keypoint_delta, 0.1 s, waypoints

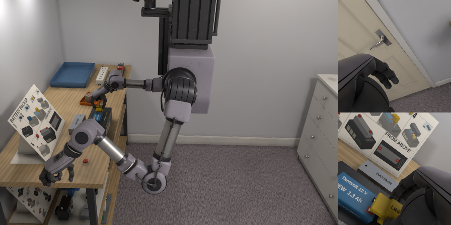R -387 964 1727, 0 100 0, -100 0 1, 28, tips 15 25 124, 22 68 126, 5 68 125, -12 43 56, -28 40 51. L -368 817 904, 1 100 0, 96 0 27, 60, tips 15 -9 124, 24 -84 125, 5 -84 125, -11 -40 66, -27 -37 59. Base. Camera 1099, 2 50 87, 100 -4 0

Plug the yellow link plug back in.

R498502500487500501515500500t504532488i499483495m500484494r500499501l500500500 L500499501504501501495501498t500500500i500500500m500500500r500500500l500500499 B500501500
